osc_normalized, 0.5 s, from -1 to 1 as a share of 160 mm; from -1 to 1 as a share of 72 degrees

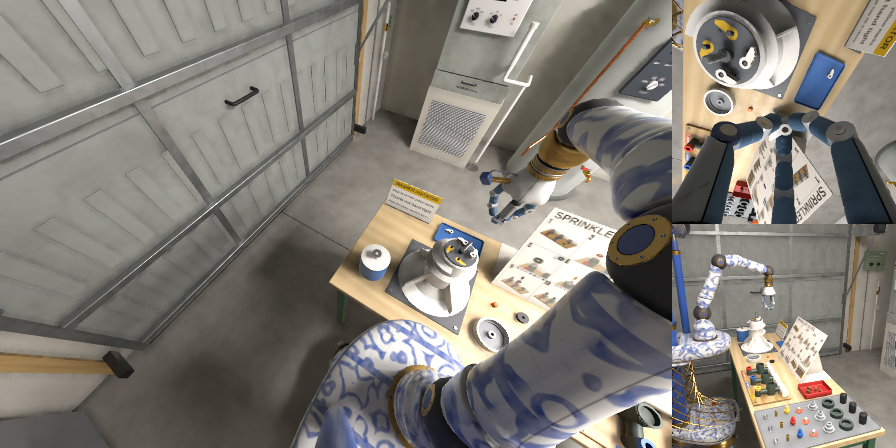R 513 27 1025, 1 0 -100, 99 -15 1, 10, tips 0 -12 147, 12 7 146, -12 7 146. Base. Camera 0 190 1483, 48 31 -82, 54 -84 0

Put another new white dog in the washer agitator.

[-0.602, 0.167, 0.054, -0.001, 0.000, 0.158, 1.00, 0.000, 0.000, 0.000, 0.000, 0.000, 0.000, 0.000, 0.000, 0.000, 0.000, 0.000, 0.000]
